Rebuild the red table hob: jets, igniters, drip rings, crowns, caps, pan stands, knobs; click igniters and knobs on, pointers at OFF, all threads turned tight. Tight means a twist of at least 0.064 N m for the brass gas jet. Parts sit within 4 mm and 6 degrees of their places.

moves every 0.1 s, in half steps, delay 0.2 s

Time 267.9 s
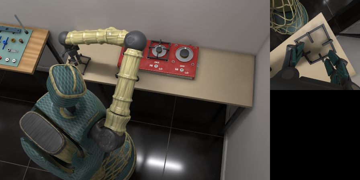C566 R366894484500600500456500590075e473797447

R500502500
hold
hold
R498520502e500514508
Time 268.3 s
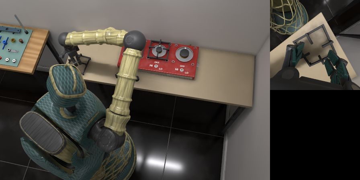C566 R366895485500600500455500589075e473798447

R498538504e496522514
R498542502e494520514
R498536500
R500520498
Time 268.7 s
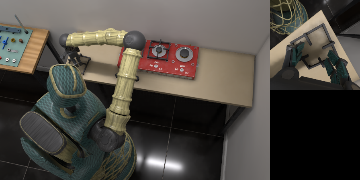C566 R366902485500600500455500589075e472801449

R500506500
hold
R500498500500500500460
R500498500500500500460
R500500500500500500460
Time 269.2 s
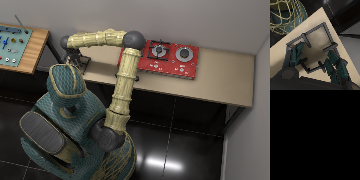C566 R365905485500600500455500590075e471802450

R500500500500500500460
R500500500500500500490
R500500500500500500490
R500500500500500500490
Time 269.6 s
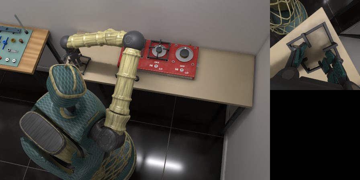C566 R366904485500600500455500589060e471802450

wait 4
R502490500
R506478500
R514464500
R524452500e530484480
R538440500500498500500e542482473
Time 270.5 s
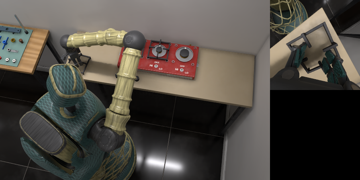C566 R367900485500600500455500590060e473800448

R552432501e552476465
R566430501e563474457
R580432501e571478451
R592436501500498500500e579484447
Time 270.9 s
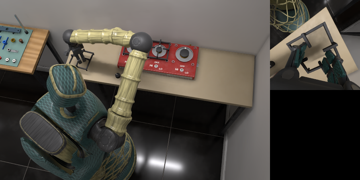C566 R378886485500600500455500589060e485795441

R600444501e581488443
R606452501498498500500e581494441
R610460503e581500437
R614466503500498498500e577504437
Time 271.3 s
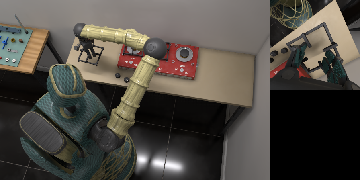C566 R400874485499600500453500588060e503793428

R614470503500498498500e575508437
R614474503e571512437
R618480502500498500500e569514433
R618484502e565516433
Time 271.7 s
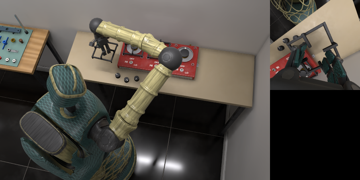C566 R425867486500600500452500588060e520795414

R618484502500498498500e557518439
R616488503e553520441
R618490504500498498500e551524441
R618494504
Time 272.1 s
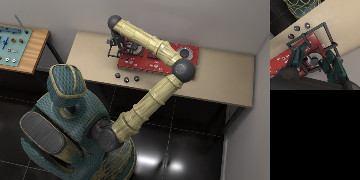C566 R451864487500600500451500587060e534799399

R618498504500498500500
R618500504e539526448
R618502504500498498500e537530452
R616506503500498498500e531528456
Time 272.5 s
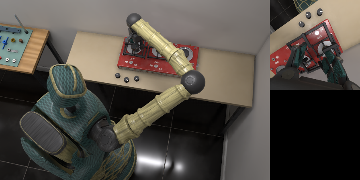C566 R477864487499600500449499586060e544805387

R616510503e527526458
R616512503500498498500e524526462
R616514503e522526464
R614522501500498500500e520528470
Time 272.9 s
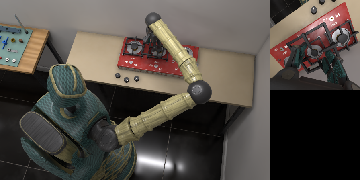C566 R504866488500600500448500585060e550811377

R610528501e518528476
R604534503500498498500e516528480
R596538503e514530486
R582544503e512528488
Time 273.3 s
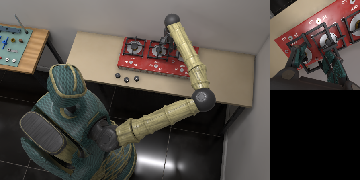C566 R528873488499600500446500584060e554818371

R568544503e510526492
R550540503500498498500e508524496
R534534502
R520524502
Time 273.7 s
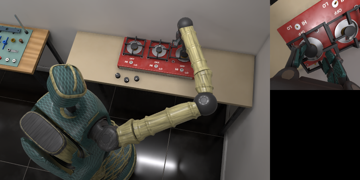C566 R544882488499600500445500584060e557824369

R510516500
R504508500
hold
hold
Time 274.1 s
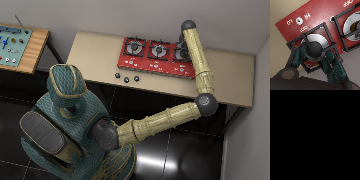C566 R547887488500600500445500584060e557826369

R498496500
R498498500
hold
hold
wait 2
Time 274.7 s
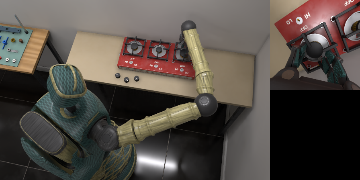C566 R547888489500600500445500584060e557826369

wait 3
R498506500
R500514498
R500516498
R498512498
hold
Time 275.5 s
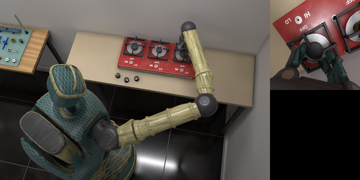C566 R548890488500600500445500584060e558827369

hold
R500498500
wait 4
R498500500
hold
hold
hold
R500502500
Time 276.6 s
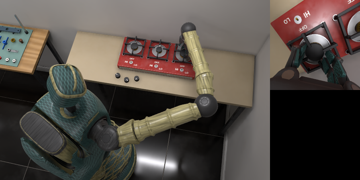C566 R547891488500600500445500584060e558828369

hold
hold
R500498500
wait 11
R498500500500500500512
hold
hold
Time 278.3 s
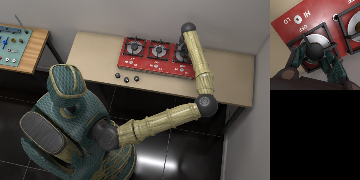C566 R548891488500600500445500584064e558827369

hold
R500498500
hold
hold
hold
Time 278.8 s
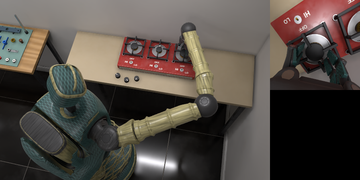C566 R548891488500600500445500584072e558827369

R498494500
R498486502
R498472502
R496460500
R488448496e496482496
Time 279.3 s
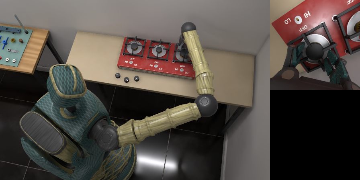C566 R547889488500600500445500584072e557826369

R476442494
R460442491
R444446489500498500497
R428454485e494478494
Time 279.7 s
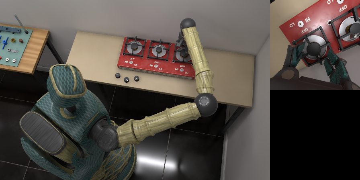C566 R544878487500600500445500584072e556820368

R412464479500498500495e494480496
R400478475e492478498
R390484475500498502500e492480502
R386492475498496502500e490480510
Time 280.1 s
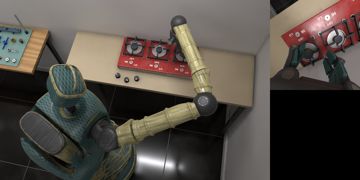C566 R527869483501600501444500583066e554815366

R384500475498496502496e488478514
R384504473e488480518
R384508473500498502500e488484524
R384512473e484484530
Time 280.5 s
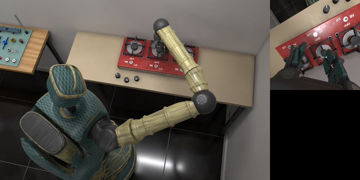C566 R502868477500600500442500582062e552810369

R384518475500496502500e482484536
R386522475e477484544
R386528473498498502497e477486550
R390536475498498502500e475490556
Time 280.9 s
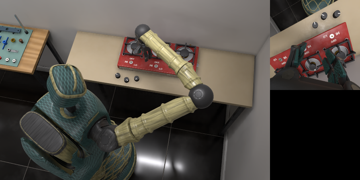C566 R477871471501600501441500580062e548806377

R394544477500498502500e473496560
R402550477500498502500e471498560
R412556479500498502500e471504562
R426558483500498502500e475510558
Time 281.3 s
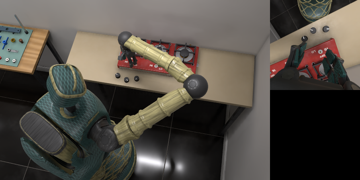C566 R453879465501600500440500580062e542804389

R440558487500498502500e479514552
R458552489e483518542
R472544492e490516530
R484532496e494514520
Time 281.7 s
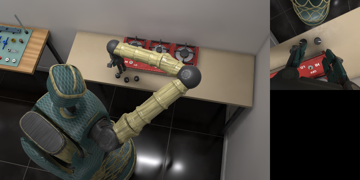C566 R438892462500600500439500579059e536806401

R492520498
R496512500
R498506500
R498502500
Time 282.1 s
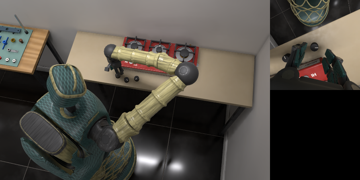C566 R435898461500600500439500579059e536808404

hold
hold
R500516496500498500486
R500532492500498500484
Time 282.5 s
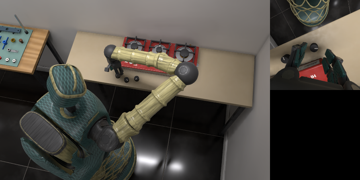C566 R435899461500600500439500579059e535808404

R500540492e502522512
R500542496e502524514
R500538498e502522512
R498528500e500516510
